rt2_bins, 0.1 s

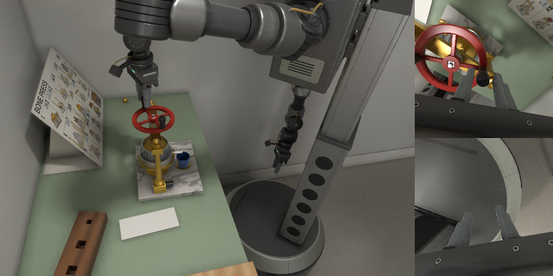R 82 -174 398, 3 24 -97, 47 -86 -19, 40. L 436 404 1028, 2 -1 -100, 90 -43 2, 32. Base. Camera -90 1000 1572, 34 -67 -66, -87 -49 6

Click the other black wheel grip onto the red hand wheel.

0 128 128 128 128 128 128 163 128 128 128 128 128 128 181 128 128 128
